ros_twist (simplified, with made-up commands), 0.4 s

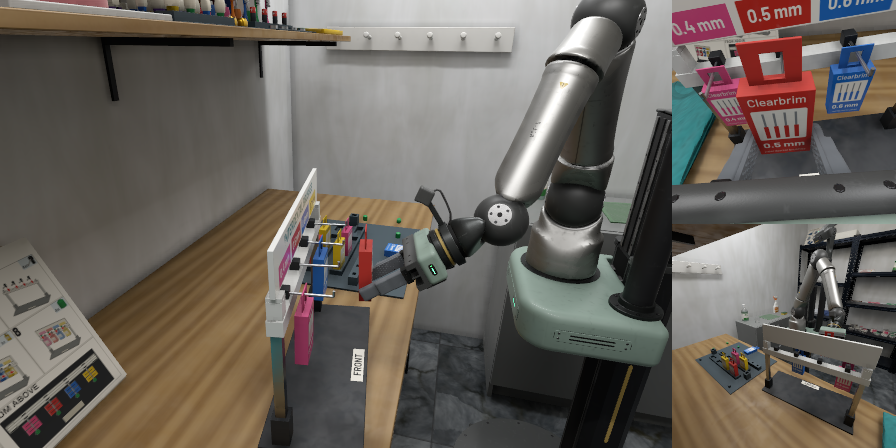R 411 387 217, 83 16 -53, 16 -99 -6, 51. Base. Camera 306 994 573, 24 -89 -38, -96 -26 1

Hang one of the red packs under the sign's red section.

twist: {linear: {x: 0.061, y: -0.008, z: -0.096}, angular: {x: -0.11, y: -0.10, z: 0.02}}
gripper: {position: 0.047}
cmd_vel: {linear: {x: 0.000, y: 0.000}, angular: {z: 0.000}}
